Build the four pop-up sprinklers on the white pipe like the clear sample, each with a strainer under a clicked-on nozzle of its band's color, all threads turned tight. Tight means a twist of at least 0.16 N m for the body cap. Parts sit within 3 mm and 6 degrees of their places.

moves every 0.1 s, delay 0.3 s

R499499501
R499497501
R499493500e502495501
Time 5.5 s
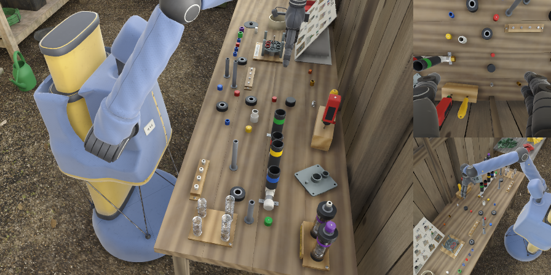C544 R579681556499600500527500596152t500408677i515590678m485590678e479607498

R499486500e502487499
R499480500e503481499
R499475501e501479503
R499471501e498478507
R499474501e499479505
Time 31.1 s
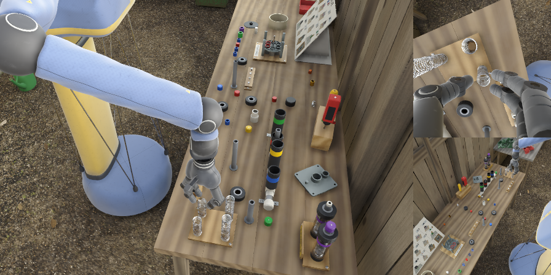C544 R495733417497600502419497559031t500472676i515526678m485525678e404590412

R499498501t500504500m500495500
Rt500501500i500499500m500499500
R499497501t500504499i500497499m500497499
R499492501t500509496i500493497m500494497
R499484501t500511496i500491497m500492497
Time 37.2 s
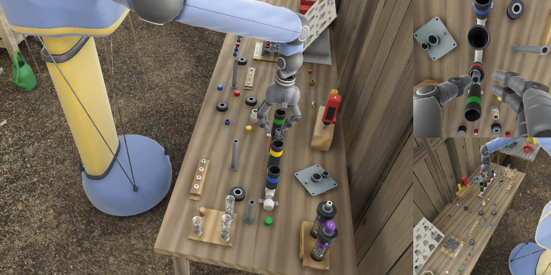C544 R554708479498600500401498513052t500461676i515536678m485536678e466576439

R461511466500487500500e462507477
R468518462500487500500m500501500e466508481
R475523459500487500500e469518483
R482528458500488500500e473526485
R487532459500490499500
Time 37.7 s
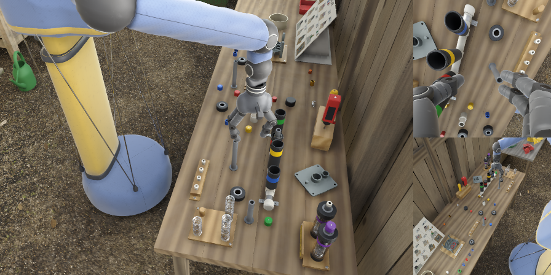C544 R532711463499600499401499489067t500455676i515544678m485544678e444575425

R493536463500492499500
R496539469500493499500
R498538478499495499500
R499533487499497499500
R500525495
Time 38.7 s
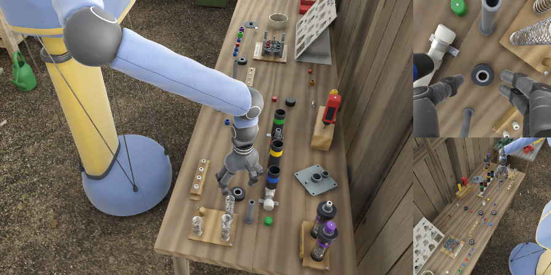C544 R526743438500600500405500468067t500454676i515544678m485544678e439591422

R499505502t500504500i500496500m500496500
R498512503t500505500i500495500m500495500
R498514503
R500511501t500505500i500495500m500495500
R500508501t500504500i500495500m500495500
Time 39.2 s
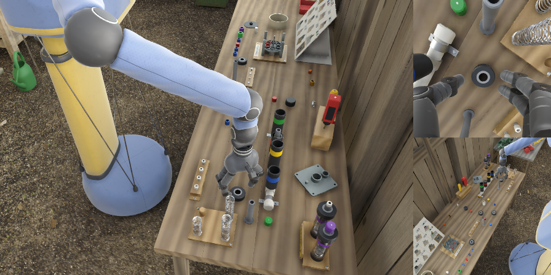C544 R526746438500600500405500468062t500457676i515542678m485542678e440593423

R499506501t500504500i500495500m500495500
Rt500504500i500495500m500495500
R499500501t500505500i500495500m500495500
Rt500501500i500495500m500495500
Rt500504499i500497499m500497499
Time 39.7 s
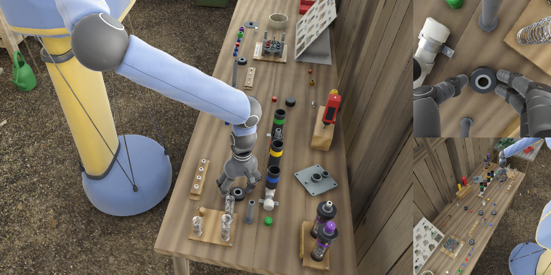C544 R526751438500600500405500468051t500463676i515536678m485536678e441595423

R499497502t500513497i500491498m500491498
R499492501t500523493i500485496m500485496
R499484501t500525492i500482495m500482495
R500473502t500525492i500480495m500481495
R501462503500499500500
R503454506500498500500
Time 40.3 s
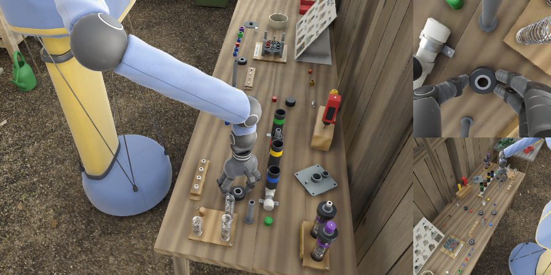C544 R526748438500600500405500468044t500466676i515533678m485533678e440594423

R505450509500497501500e498479499
R509450513500496501500e504477502
R513451516500495501500
R517455522500493501500
R521460527500491501500
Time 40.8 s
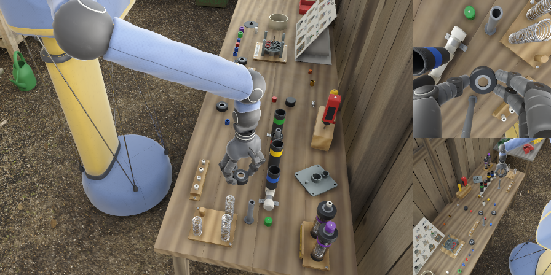C544 R528728441501600500406501465044t500466676i515533678m485532678e436586421

R526466532500489500500
R528473536500488500500e533485518
R530481538500487501500e539488522
R532487540500486501500e539493523
R532496541500486500500e540499525
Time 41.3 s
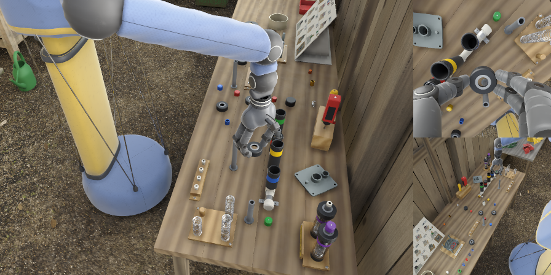C544 R541706456501600500414501449044t500466676i515533678m485532678e446574426

R531502539500487500500e539501526
R527506534500489500500
R521508527500491499500
R514508519500493499500
R508507511500496499500
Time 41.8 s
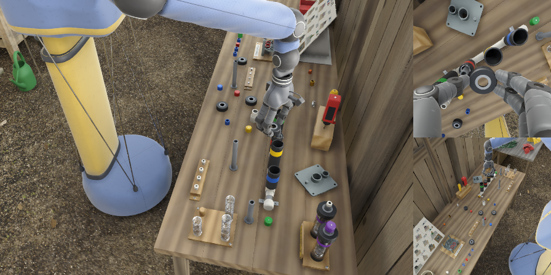C544 R558705476499600500429499429044t500466676i515533678m485532678e466572440

R503504506
hold
hold
R499498502
hold
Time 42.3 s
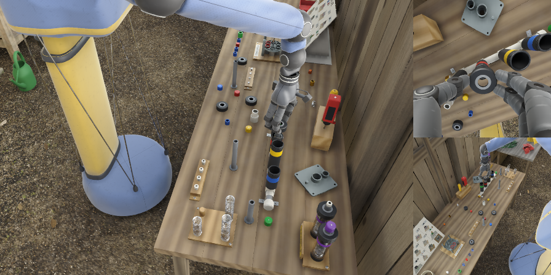C544 R563709481500600500434500425044t500466676i515533678m485532678e472574444

R499501502
R499503502499500500500
R499507502
R499510502
R498515501
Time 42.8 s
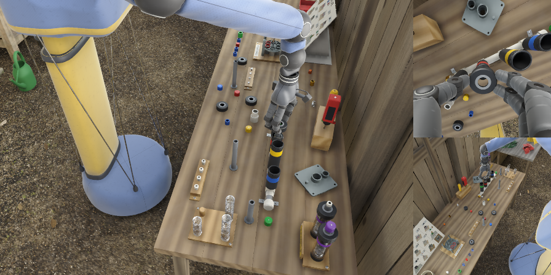C544 R563710482500600500434500425044t500466676i515533678m485532678e472575444

R499517501
R499515501
R499509501
R499504501
hold
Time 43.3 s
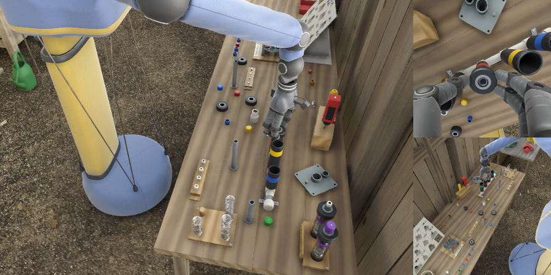C544 R563718482500600500434499425044t500466676i515533678m485532678e474579445

hold
R499499501500511499500t500521494i500482495m500483496
R499499501500522499500t500518495i500484496m500485496
R499499501500528500500t500516496i500486496m500487497e500508499
R499499501500531500500t500515496i500487496m500489497
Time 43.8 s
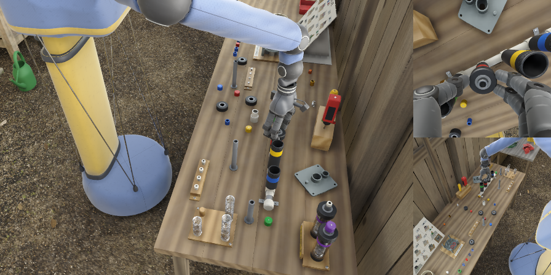C544 R563719482500600499430500429044t500466676i515533678m485532678e474581445

R499499501501539500500t500514497i500488497m500490498
R499500501501547500500t500512497i500489498m500491498
R499499501500550500500i500490498
R499499501500551500500t500512497
R499500501500551499500m500492498
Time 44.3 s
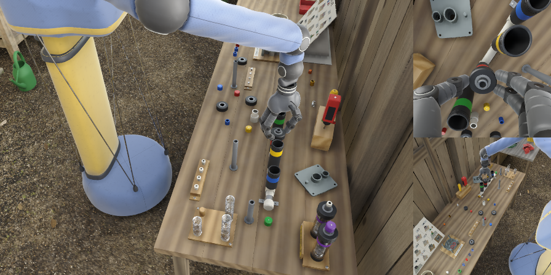C544 R563719481500600500401499487045t500465676i515533678m485532678e472586443

R498499501500551499500t500511497e500510499
R498500501501551500500
R499500502501550500500i500491498
R499499501500544500500
R498499501500527500500
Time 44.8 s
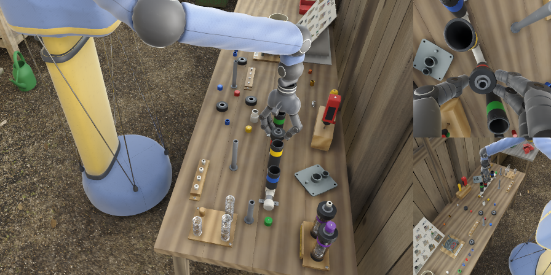C544 R563719481499600500432500573045t500465676i515532678m485532678e471592442

hold
hold
R499498502t500511498i500492498m500493499
R499490502500499500500t500505499i500496499m500497499
R499483501500497499500t500500499i500501500m500501500
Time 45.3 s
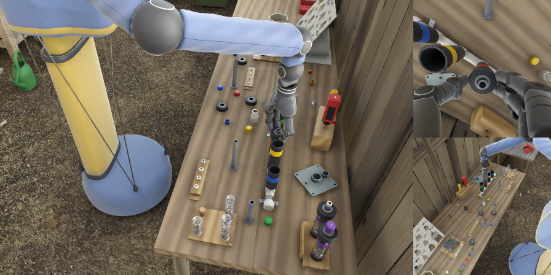C544 R563719481499600500468500595045t500465676i515532678m485532678e469596441

R499484501500491499500t500499500i500502500m500502500
R498491501500485500500i500504500m500504500e501493501
R499498502499480500500e506493504
R500499502499474500500m500503500
R501502501500464500500t500499500
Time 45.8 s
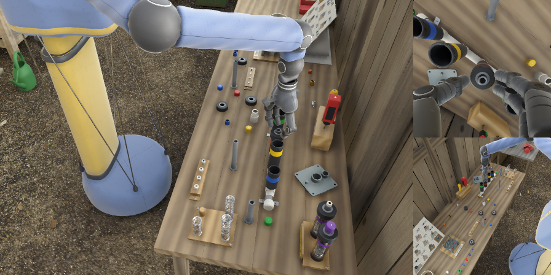C544 R562715481500600500457500590047t500464676i515534678m485533678e468593440

R500506501500456500500
R499505501499452500500
R499500502499452500500e507489505
R499496502500451500500
R499494502500450500500
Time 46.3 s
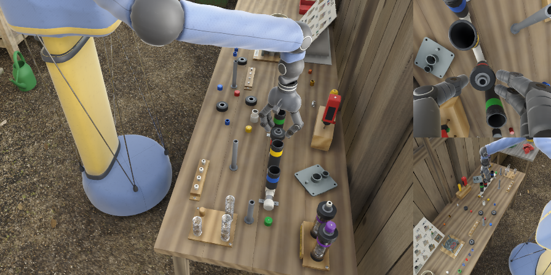C544 R563717481500600500409500541051t500463677i515536678m485536678e470589442

R499493502499449500500
R499494502499448500500
R499496502500453500500e505488505
R498503501500464500500e505491505
R499505501500476500500
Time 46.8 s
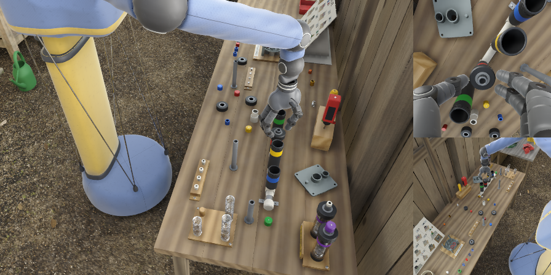C544 R563715482500600500413500451051t500462677i515536678m485536678e472582443

R499503501500489500500
hold
hold
hold
R499498502500501500500t500505500i500496500m500496500
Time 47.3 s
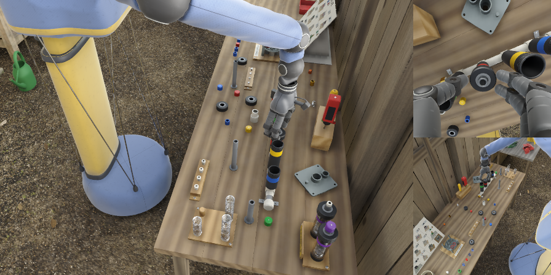C544 R563717482500600500438500422051t500462677i515536678m485536678e474579445

R499498501500505500500
R499498501500514500500t500505500i500496500
R499499501500525500500t500505500i500496500m500496500
R499499501500537500500t500501500i500496500m500496500
R499499500500546500500t500499500i500501500
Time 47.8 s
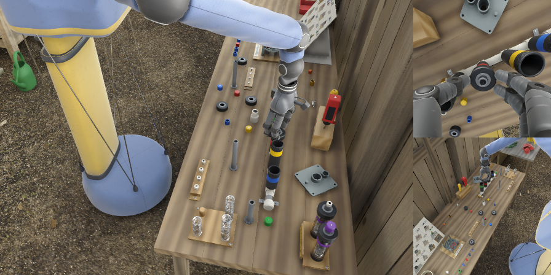C544 R563717482500600500430500428043t500467677i515532678m485533678e473579444

R499499501500550500500t500503499i500499500m500499500
R499499501500551500500t500506499i500498500e499515498
R499499501500551500500
R499499501500549500500t500506499i500497500m500499500
R498500501500548500500m500498500e498515499
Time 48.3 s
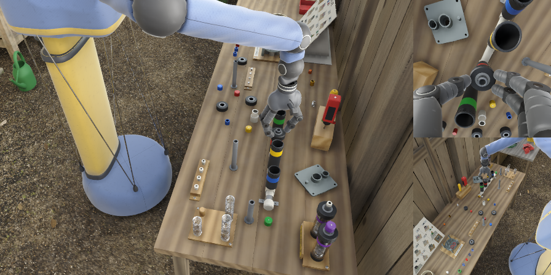C544 R563717481500600500400500503039t500469676i515531678m485530678e471586442

R498500501500548500500i500496499m500497500
R498500501500549500500e499512500
R498500501501549500500
R498500501501549500500
R498500501500549500500
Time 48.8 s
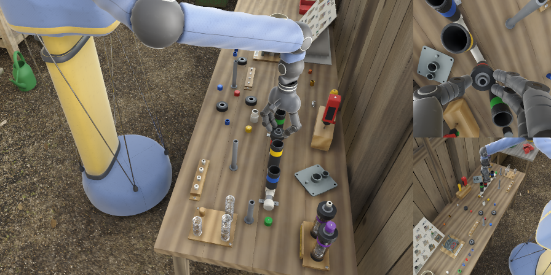C544 R563717481500600500441500580037t500470676i515530678m485529678e470593441

R498500502500549500500e498511500
R498500502501549500500
R498500502501549500500
R498500502500548500500i500498500e500512501
R498500502500549500500
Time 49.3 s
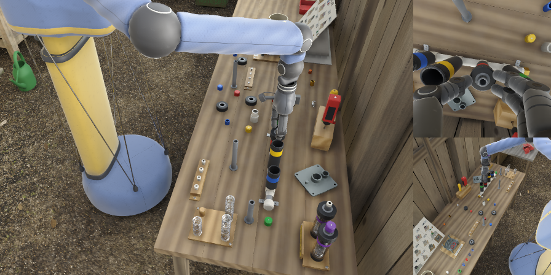C544 R563717481500600500528500596036t500470676i515529677m485529678e468598440

R498500503501549500500
R498500503501549500500e499511501
R499500503500548500500
R499500503500548500500t500505499i500496499m500497499
R499500502501549500500e499512501
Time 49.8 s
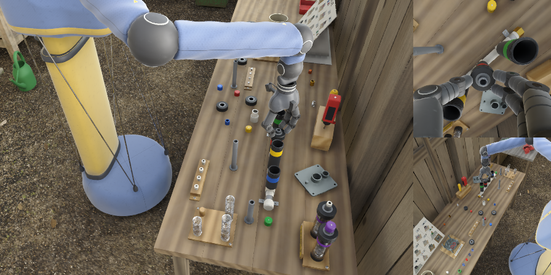C544 R562717481500600500593500537036t500471676i515529678m485529678e466604439

R500500502501549499500
R499500502500549500500e501508502
R499500502500546500500
R500500502500530500500
hold
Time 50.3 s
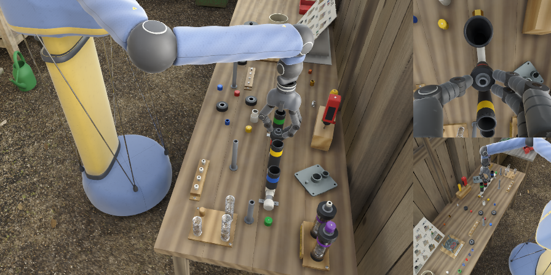C544 R562717482500600500591500458035t500471676i515529677m485529678e466608440

R499500501500502500500
hold
R499498501
hold
hold
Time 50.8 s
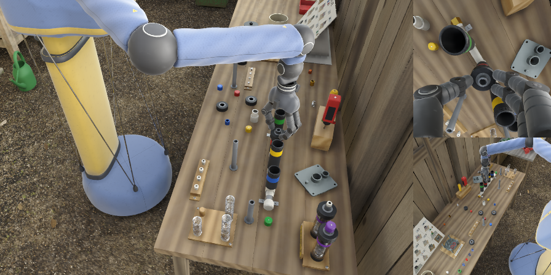C544 R562717482500600500569500428035t500471676i515529677m485529678e466610440

hold
R499498501
hold
Rt500504499
Rt500505499i500496500m500497500
Ri500496499m500497499
R499499502t500504499
R499501502500498499500t500498500i500500499m500501500e502499501
R499502502500494499500t500492500i500504500m500505500e504492501
R499501502500489500500t500491501i500505501m500506501e504487501
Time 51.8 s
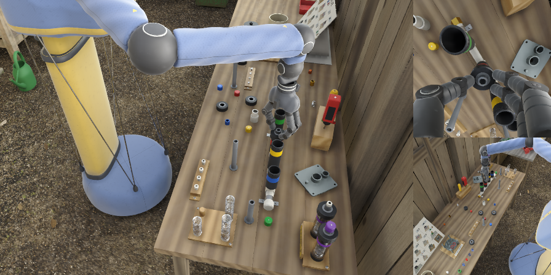C544 R562717482500600500570500428031t500475676i515528678m485528678e466609440

R499500501499483500500t500490502i500505501m500506501e506483502
R500499501499477500500t500494501
R499498501500469500500t500498500
R499498501500459500500m500500499
R499497501500452500500t500501500m500499500
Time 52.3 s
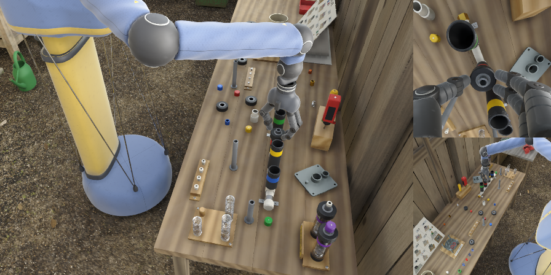C544 R562718482500600500586500448046t500465677i515533678m485534678e467602440

R499497501499450500500
R499496501499450500500e504489502
R499497501500450500500e504488502
R500497501500450500500
R500498501499450500500
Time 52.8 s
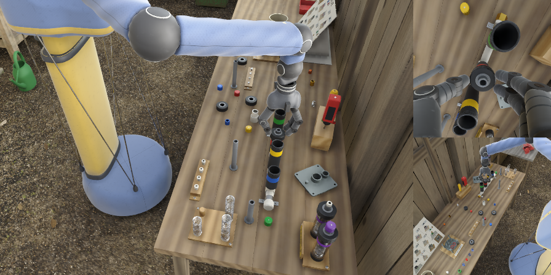C544 R562717481500600500595500530046t500465677i515534678m485533678e468598440

R499498501499450500500e504492503
R499498501499449500500
R500498502500450500500i500501500e505489504
R500498501500450500500
R500498501499450500500
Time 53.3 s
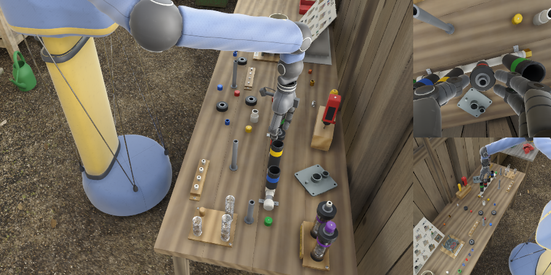C544 R562717481500600500532500595046t500465677i515533678m485533678e469592441

R499499501499450500500e506490505
R499498501499449500500m500501500
R499499502499450500500
R499500502500450500500e506489505
R499500502500450500500
